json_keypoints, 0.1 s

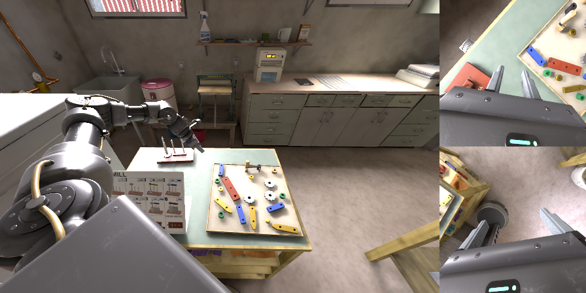R 450 -469 1165, 0 0 -100, 0 -100 0, 110. L 565 491 952, 42 -21 -88, -45 -89 0, 37. Base. Head 35 41. Camera 119 48 1511, 61 43 -66, 57 -82 0
{"right": {"points": [450.4, -468.5, 1285.4, 450.3, -403.5, 1165.4, 450.2, -533.5, 1165.4]}, "left": {"points": [514.8, 515.7, 1057.9, 551.8, 465.0, 951.7, 577.8, 516.1, 951.9]}, "base": [0.0, 0.0, 0.000], "head": [0.611, 0.724]}

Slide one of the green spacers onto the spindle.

{"right": {"points": [450.2, -468.5, 1285.5, 450.2, -403.5, 1165.5, 450.1, -533.5, 1165.5]}, "left": {"points": [506.6, 463.1, 1041.7, 542.8, 411.6, 935.6, 569.6, 462.2, 935.6]}}
